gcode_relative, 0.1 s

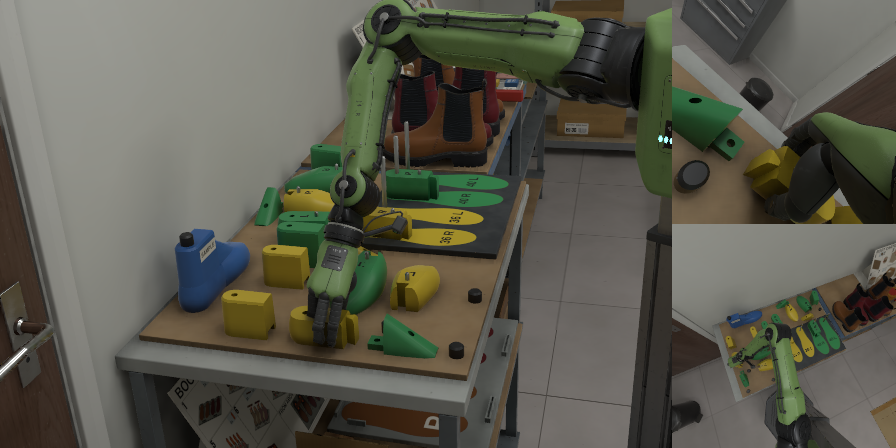R 419 -419 36, 8 -15 -99, 89 46 0, 45, tips 15 16 124, 24 76 125, 5 77 125, -10 40 60. Base. Camera 1212 453 746, -62 -67 -41, -71 70 -7

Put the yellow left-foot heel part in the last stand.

G91 G1 X-0.1 Y-0.2 Z0.8 A0.0 B0.0 C0.0 S30.5
M100 (ring) 0.0 0.5 -1.5
